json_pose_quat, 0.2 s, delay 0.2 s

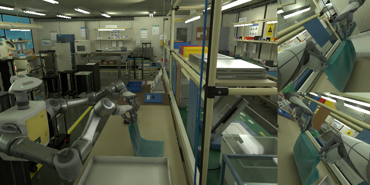R 682 69 1054, 33 28 -90, 69 58 44, 0, tips 17 44 135, 28 58 136, 6 57 135, -11 51 131. L 683 261 1052, 33 -27 -90, -70 57 -43, 0, tips 17 -40 135, 25 -53 135, 7 -56 135, -11 -51 132. Base. Camera 817 -1100 1560, -7 96 -27, 100 7 -1
{"right": {"position": [0.682, 0.069, 1.054], "rotation": [0.093, 0.409, 0.885, 0.203], "gripper": 0.000, "thumb": [0.017, 0.044, 0.135], "index": [0.028, 0.058, 0.136], "middle": [0.006, 0.057, 0.135], "ring": [-0.011, 0.051, 0.131]}, "left": {"position": [0.683, 0.261, 1.052], "rotation": [0.095, -0.416, 0.882, -0.198], "gripper": 0.000, "thumb": [0.017, -0.040, 0.135], "index": [0.025, -0.053, 0.135], "middle": [0.007, -0.056, 0.135], "ring": [-0.011, -0.051, 0.132]}, "base": [0.000, 0.000, 0.000]}

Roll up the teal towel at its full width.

{"right": {"position": [0.618, 0.068, 0.986], "rotation": [0.064, 0.414, 0.898, 0.134], "thumb": [0.022, 0.078, 0.117], "index": [0.020, 0.037, 0.126], "middle": [0.006, 0.047, 0.130]}, "left": {"position": [0.619, 0.261, 0.985], "rotation": [0.062, -0.420, 0.895, -0.134], "thumb": [0.022, -0.078, 0.117], "index": [0.019, -0.033, 0.126], "middle": [0.006, -0.045, 0.129]}}
